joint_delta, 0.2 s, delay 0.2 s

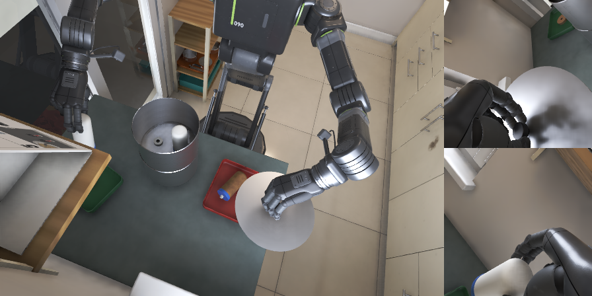R joints 96 56 -86 84 74 -49 14, 634 -319 378, 30 -4 -95, 91 31 27, 44, tips 15 18 124, 24 76 125, 6 77 126, -11 43 56, -22 42 50. L joints 78 29 -38 52 78 -81 -61, 661 251 362, 30 3 -96, -37 93 -9, 16, tips 13 -31 124, 21 -62 125, 4 -63 124, -12 -59 122, -28 -61 109. Torso joints 386. Base. Camera 925 129 1028, -48 -8 -87, -33 94 9

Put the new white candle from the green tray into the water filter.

R541479554489669391290485t501524494i498487498m500486496r500500500l501500500 L497501500503500502500485t502485495i500509498m500505498r500500500l500500500 T503 B500500500
